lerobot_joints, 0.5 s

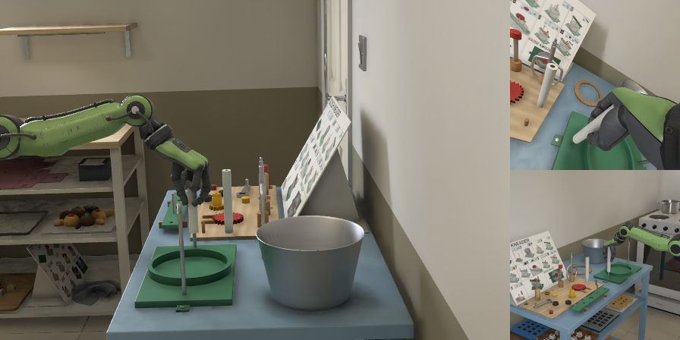R joints 31 13 74 -69 19, 647 -299 128, 0 0 -100, 93 -38 0, 10, tips 14 32 124, 24 59 125, 6 55 124, -10 43 56. Torso joints 806. Base. Camera 544 -1850 571, 15 96 -24, 99 -16 -3
{"j1.pos": 30.6, "j2.pos": 13.2, "j3.pos": 73.6, "j4.pos": -69.3, "j5.pos": 18.9, "grip.pos": 10, "thumb_x.pos": 13.7, "thumb_y.pos": 31.7, "thumb_z.pos": 123.8, "index_x.pos": 23.7, "index_y.pos": 58.8, "index_z.pos": 125.1, "middle_x.pos": 6.2, "middle_y.pos": 54.5, "middle_z.pos": 123.7, "ring_x.pos": -9.8, "ring_y.pos": 42.6, "ring_z.pos": 56.1, "t1.pos": 806.2, "forward.pos": 0.0, "left.pos": 0.0, "turn_left.pos": 0.0}

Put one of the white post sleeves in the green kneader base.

{"j1.pos": 30.6, "j2.pos": 13.1, "j3.pos": 73.7, "j4.pos": -69.5, "j5.pos": 18.9, "grip.pos": 19, "thumb_x.pos": 13.6, "thumb_y.pos": 26.6, "thumb_z.pos": 123.9, "index_x.pos": 23.9, "index_y.pos": 63.8, "index_z.pos": 125.5, "middle_x.pos": 6.2, "middle_y.pos": 59.2, "middle_z.pos": 124.2, "ring_x.pos": -9.8, "ring_y.pos": 41.8, "ring_z.pos": 56.7, "t1.pos": 806.2, "forward.pos": 0.0, "left.pos": 0.0, "turn_left.pos": 0.0}
